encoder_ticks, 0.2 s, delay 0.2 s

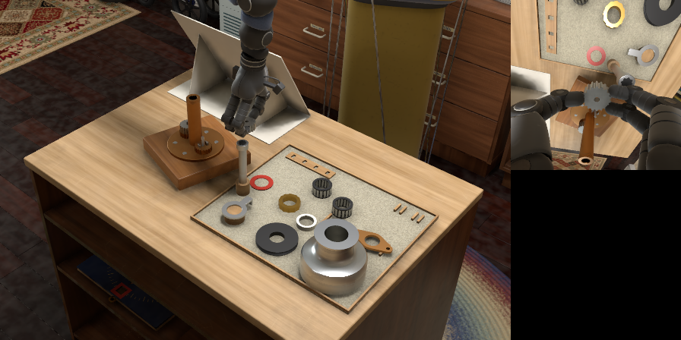R joints 91 49 -103 107 -84 -4 168, 699 -330 179, -4 -10 -99, 94 -33 0, 33, tips 0 -28 158, 15 28 160, -15 26 159. Torso joints 840. Base. Camera 2101 -10 1175, -77 -16 -62, -21 98 0
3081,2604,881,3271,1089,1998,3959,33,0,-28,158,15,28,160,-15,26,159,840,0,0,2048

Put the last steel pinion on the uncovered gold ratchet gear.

3048,2693,878,3272,1111,1965,3936,18,0,-20,155,15,20,157,-15,20,157,840,0,0,2048
